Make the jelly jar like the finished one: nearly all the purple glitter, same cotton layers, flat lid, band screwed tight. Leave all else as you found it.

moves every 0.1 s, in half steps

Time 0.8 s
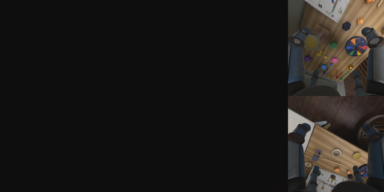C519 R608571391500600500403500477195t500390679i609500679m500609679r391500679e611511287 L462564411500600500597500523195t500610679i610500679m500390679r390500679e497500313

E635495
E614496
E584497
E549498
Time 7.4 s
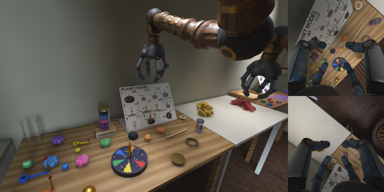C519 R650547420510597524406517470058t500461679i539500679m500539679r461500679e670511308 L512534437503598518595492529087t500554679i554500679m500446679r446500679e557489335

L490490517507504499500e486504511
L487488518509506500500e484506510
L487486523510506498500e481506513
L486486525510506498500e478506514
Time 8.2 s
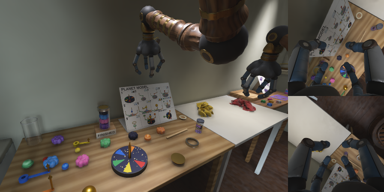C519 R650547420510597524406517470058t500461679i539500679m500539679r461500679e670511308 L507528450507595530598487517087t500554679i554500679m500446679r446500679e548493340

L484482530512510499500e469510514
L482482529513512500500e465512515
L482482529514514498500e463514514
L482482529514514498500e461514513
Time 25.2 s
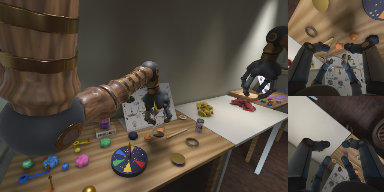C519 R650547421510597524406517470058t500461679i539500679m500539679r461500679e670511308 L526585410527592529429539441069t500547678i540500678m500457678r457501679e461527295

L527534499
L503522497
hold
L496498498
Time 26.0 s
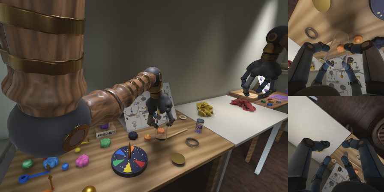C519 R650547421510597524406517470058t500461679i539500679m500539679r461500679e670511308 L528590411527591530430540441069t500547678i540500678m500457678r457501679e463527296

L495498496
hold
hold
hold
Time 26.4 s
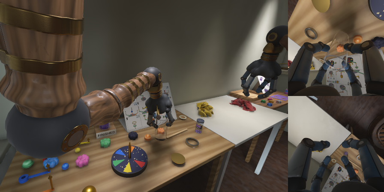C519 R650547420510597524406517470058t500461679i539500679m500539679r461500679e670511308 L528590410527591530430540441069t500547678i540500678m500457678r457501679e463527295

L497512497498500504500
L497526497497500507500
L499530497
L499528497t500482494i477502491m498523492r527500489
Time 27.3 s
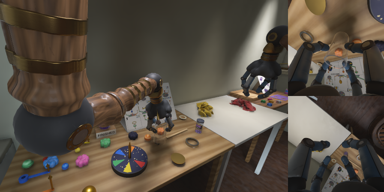C519 R650547420510597524406517470058t500461679i539500679m500539679r461500679e670511308 L527597410524593529428537441075t500550679i542501679m500455679r454501679e464527296

Lt500505500i507500500m500493500r494499500
Lt500507500i511500500m500491500r490499499
Lt500504500m500493500r492499499
Lt500500499r496500500
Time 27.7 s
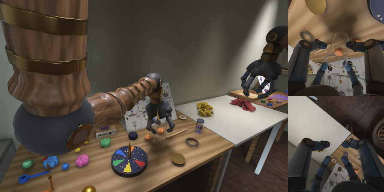C519 R650547420510597524406517470058t500461679i539500679m500539679r461500679e670511308 L527597410524593529428537441089t500556679i552501679m500447679r446500679e464527296

Lt500498500
Lr501500500
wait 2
R480512504497500501500 L499476497
R460526510495500502500 L499454497
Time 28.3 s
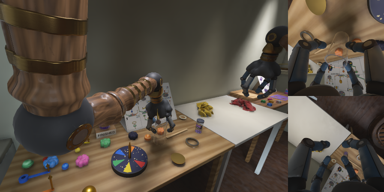C519 R650548421510597523406517470058t500461679i539500679m500539679r461500679e670511309 L527597410524593529428537441088t500554679i554501679m500446679r446500679e464527297

R441542519492500503500 L496438498
R427554526492500503500 L496430498t500501500i501499500m500499500r499500500
R417560528492500503500 L488432497496500505500
R415560527489500504500 L474444495491500511500
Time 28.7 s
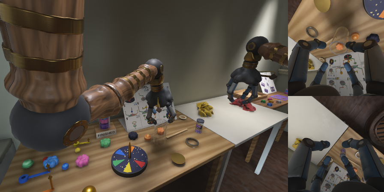C519 R636559426507598517406512469058t500461679i539500679m500539679r461500679e662516320 L527583410523593529428536441089t500554679i554500679m500446679r446500679e462526299

R415560527489500504500 L449466492482500520500
R414560529491500505500 L426486493474498528500
R414560529491500505500 L436494495476498524500
R417560528491500505500e444516551 L456496495483498518500
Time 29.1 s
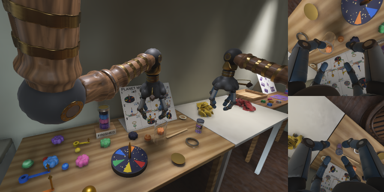C519 R614575433503600507405505468058t500461679i539500679m500539679r461500679e651521333 L513577409506599513425513436090t500555679i554500679m500445679r445500679e456521311

R420558525494500504500 L477498494
R426552523494500504500 L494498495498500504500
R443538518497500503500
R464524512498500504500
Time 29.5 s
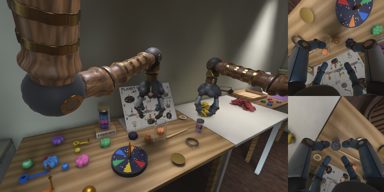C519 R599587439501600500405501468059t500461679i539500679m500539679r461500679e642522344 L510576408501600509424507435090t500555679i554500679m500445679r445500679e455520313

R481510507
hold
hold
hold
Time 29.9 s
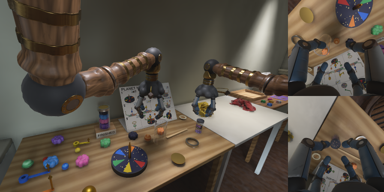C519 R596588440500600500405500468059t500461679i539500679m500539679r461500679e641522345 L510576408501600509424507435090t500555679i554500679m500445679r445500679e455520314

hold
hold
L497500497
L497502497
hold
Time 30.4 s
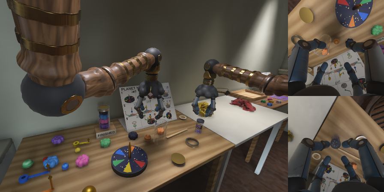C519 R596588440500600500405500468059t500461679i539500679m500539679r461500679e641522345 L510577408501600509424507435090t500555679i554500679m500445679r445500679e455520313

hold
hold
R501518498
R501538498
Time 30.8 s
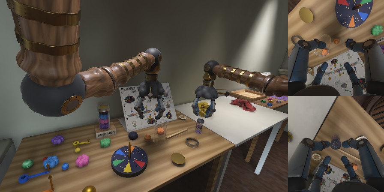C519 R596591440500600500405500468059t500461679i539500679m500539679r461500679e641522345 L510577408501600509424507435090t500555679i554500679m500445679r445500679e455520313

R502548496
R502550496e487504499
R501548498e485504500
R499544497e489504504
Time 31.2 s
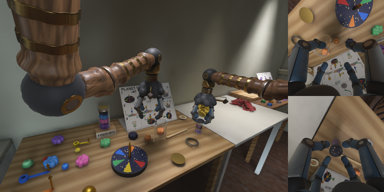C519 R597603440500600500405500468059t500461679i539500679m500539679r461500679e639523345 L510577408501600509424507435090t500555679i554500679m500445679r445500679e455520313

R500538496e494502504
R500530496e494500504
R499516497e496500505
hold
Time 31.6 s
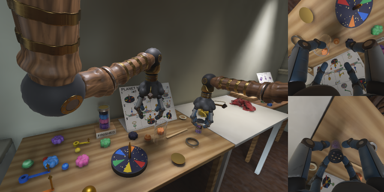C519 R597609440500600500405500468059t500461679i539500679m500539679r461500679e638523345 L510577408501600509424507435090t500555679i554500679m500445679r445500679e455520313

hold
Rt500502500i498500500m500498500r502500500
Rt500505500i496500500m500496500r504500500
Ri496500500m500496500r504500500
Rt500505500i496500500m500496500r504500500
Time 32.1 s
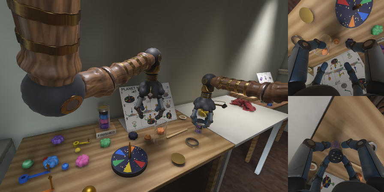C519 R597608440500600500405500468051t500465679i536500679m500536679r464500679e638523344 L510577408501600509424507435090t500555679i554500679m500445679r445500679e455520313

Rt500505500i496500500m500496500r504500500
R499496497t500505500i496500500m500496500r504500500
Rt500505500i495500500m500495500r505500500
Rt500505500i495500500m500495500r505500500
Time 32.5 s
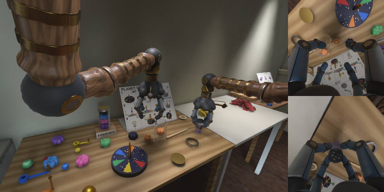C519 R597608440500600500405500468042t500470679i532500679m500532679r468500679e638523344 L510577408501600509424507435090t500555679i554500679m500445679r445500679e455520313

Rt500505500i495500500m500495500r505500500
Rt500499500i495500500m500500499r500500499
Rt500499500i498500500m500500499r499500500
Rt500507497i493500496m500491496r509500496
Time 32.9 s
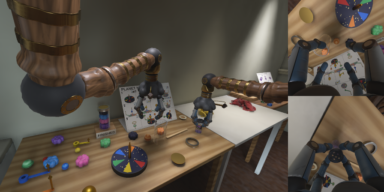C519 R597608440500600500405500468039t500472679i527500679m500530679r469500679e638523344 L510577408501600509424507435090t500555679i554500679m500445679r445500679e455520313

Rt500512495i487500493m500484494r516500494
Ri486500493m500484493r517500493
hold
Rt500510495r515500493
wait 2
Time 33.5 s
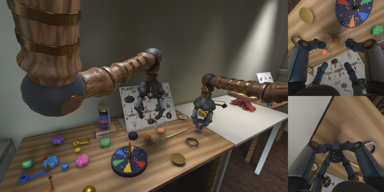C519 R597608440500600500405500468035t500474679i526500678m500528678r472500679e638523344 L510577408501600509424507435090t500555679i554500679m500445679r445500679e455520313

R499470497 L496482500503502484500t500494500i495500500m500506500r505500500
R497440497499498502500 L490466502504504467500t500488500i489500500m500512500r511500500
R484418492499494511500t500511495i486500493m499484492r516500492e511496501 L483452503507504451500t500488500i488500500m500512500r512500500
R464408488499488522500t500512494i484500492m499482491r518500491e506498496 L482442505511504439500t500495500i489500500m500506500r511500500
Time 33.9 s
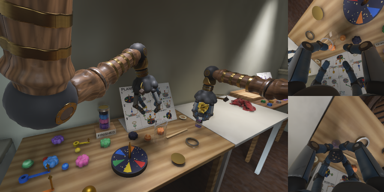C519 R595597439496600500406497466035t500474679i526500678m500528678r472500679e640523343 L509570409524596512427526437069t500544679i546500679m500455679r454500679e454522305

R443404480498480534500t500514493i482500491m500480490r520500490e504500495 L481436509513506433500t500495500i495500500m500506500r505500500
R427402477497474545500m500479490r521500490e502500496 L482436510513506433500t500498500i499500500m500502500r501500500
R419402476499470550500e498502499 L484440510511506433500t500492498i492500497m500511497r508500497
R419402476501470551500e514494504 L484440510511506433500t500499500i498500500m500502500r502500500
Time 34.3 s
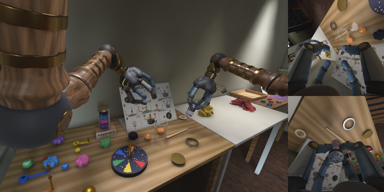C519 R577573434463593496422466447034t500474679i526500678m501528678r472500679e640523341 L507554412572567518451568445054t500537678i537500678m500463678r462500677e455524296

R419402476504472553500e522492506 L484440510511506433500t500496498i494500498m500507497r506500498
R419400474506474553500 L484440510512506431500t500502501i503500502m500497501r498500502
R419400474508476554500 L487440509512506431500i502500501r498500501
R419400476510478555500e469512490 L487440509513506433500
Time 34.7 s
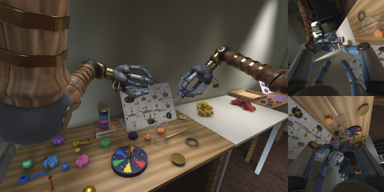C519 R558550429432573491451445432034t500474679i526500678m501528678r472500679e641523340 L505539415596522518489588454057t500539679i538500679m500462678r462500679e454524298

R417400475514480557500e459514488 L489442510513506433500
R417400475516482556500e458516487 L489446510512504435500
R421402475517484554500e455516488 L492456507508502449500
R426406475516486551500 L496468505506502463500
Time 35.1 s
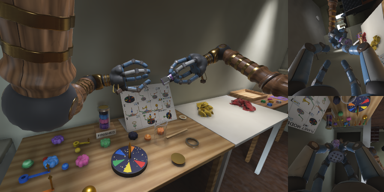C519 R539528424410542487484442420034t500474679i526500678m501528678r472500679e631527337 L502527417597480516525588460058t500539679i539500679m500461679r461500679e454522304

R440424481511490543500i482502491m499479489r521499489e486504498 L499482502503502479500
R460450486508494530500e501498503
R482474492505498518500
hold
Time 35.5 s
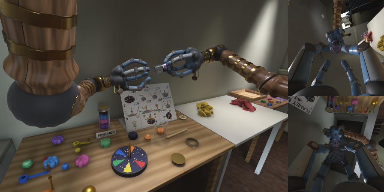C519 R532518422405527485497444417034t500474679i526500678m500528678r472500679e629527336 L502526418595474515530587461058t500539679i539500679m500461679r461500679e455522307

hold
hold
hold
hold
L502498496
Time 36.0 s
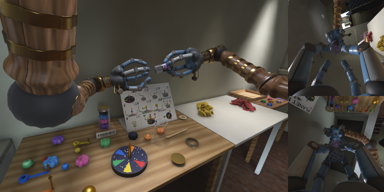C519 R532518422405526485498444417034t500474679i526500678m500528678r472500679e629528336 L502526418595474515530587461058t500539679i539500679m500461679r461500679e455522307

hold
hold
hold
L519494502501500498500
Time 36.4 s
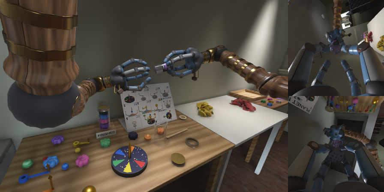C519 R532518422405526485498444417034t500474679i526500678m500528678r472500679e628528336 L503525418595474515530587461058t500539679i539500679m500461679r461500679e455522306

L540488505501502498500
L548486505501502498500
L548486505t500497500i498500500m500502500r503500500
L542486504t500495500i495500500m500505500r505500500
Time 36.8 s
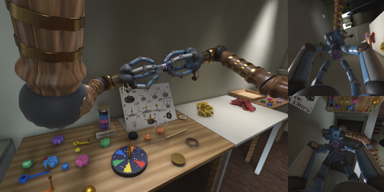C519 R532518422405526485498444417034t500474679i526500678m500528678r472500679e629528336 L512523419595473514530587461057t500538679i538500679m500461679r461500679e458523308

L535488501t500495500e503500503
L520494500t500495500i495500500m500505500r505500500
Lt500495500i495500500m500505500r505500500
Lt500495500i495500500m500505500r505500500
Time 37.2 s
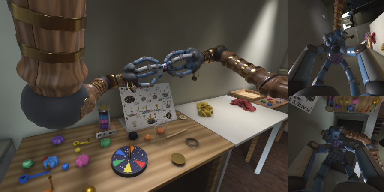C519 R532518422405526485498444417034t500474679i526500678m500528678r472500679e629528336 L517522420595473514530587461043t500531679i532500679m500468679r468500679e459523308

Lt500499500i495500500m500505500r505500500
Li500501500m500505500r505500500
Rt501514493i483501492m499478489r521500489 Lm500505500r505500500
Lt500494498i493500497m500504498r505500498
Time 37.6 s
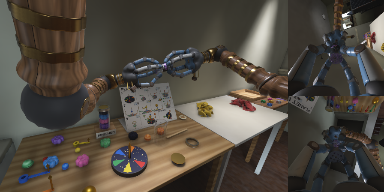C519 R532518422404526485498444417034t500474679i526500678m500528678r472500679e628528336 L517522420595473514531587461040t500532680i532500680m500472680r472500680e459523307

Rt500507497i491500496m500489495r511500495 Lt500490496i486500494m500510495r510499495
Rt500499500i499500500m500499500r500499500 Lt500487494i482500492m500513492r513499492
Ri501500500m500501500r499500500 Lt500489495m500514493r513500493
Rt500499500i501501500m500502500r499500500 Li484500493
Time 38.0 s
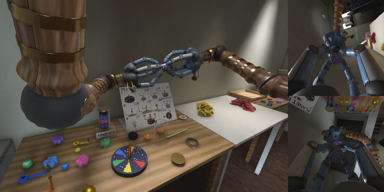C519 R532518422405526485498444417038t500472679i528499679m501529679r470500679e628528336 L517522420595473514530587461037t500529679i530500679m500472678r473500678e459523307

Rt500499499i502501499m500502499r499500499
Rt500498499i503501499m500502499r498500499 Lr513501494
Rt500490500i509500500m500508500r492500500
Rt500490500i510500501m499509501r490500500
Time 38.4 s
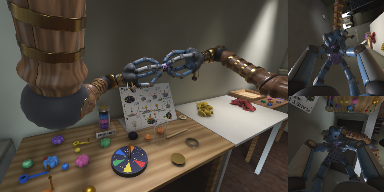C519 R532518422405526485498444417050t500465679i533500678m501535678r465500679e629528336 L517522420595473514530587461037t500529679i530500679m500472678r473500678e459523307

Rm499506501r493500500
Rr497500500
Rm500501500
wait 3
R512494499
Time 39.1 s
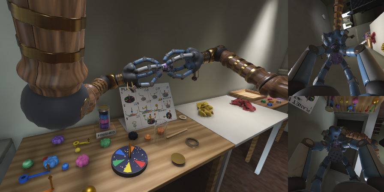C519 R532518422405526485498444417059t500461679i539500679m500539679r461500679e628528336 L517522420595473514530587461037t500529679i530500679m500472678r473500678e459523307

R530490501
R548486511 L489502495502500501500
R557482524 L468510492504500502500
R551484543 L457532498516494508500
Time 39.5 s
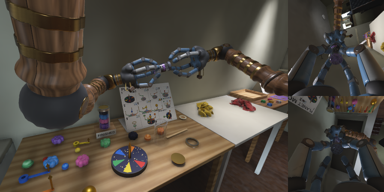C519 R541515425405526485498444417059t500461679i539500679m500539679r461500679e635525339 L514523419595473514530587462037t500529679i530500679m500472678r473500678e458523307

R531490567 L462564507536488517500
R514492570 L470586508553484524500t500488495i482500492m500515493r515501493
R508494554e540462560 L475594502559484529500t500487494i480500491m500517492r517502492e485490517
R504496530e532472537 L482594487560486532500t500486493i478500489m501519490r519502490e489496504
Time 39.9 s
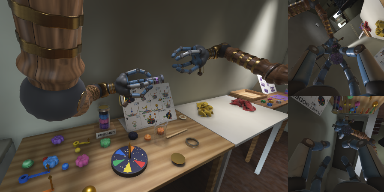C519 R546514440405526484499444417059t500461679i539500679m500539679r461500679e647517354 L507541421597483517517599499037t500529679i529499679m500472678r473500678e455521311

R501496507 L488590474560488536500
L495588463559492538500
L500584456557494539500
L506580452552498539500
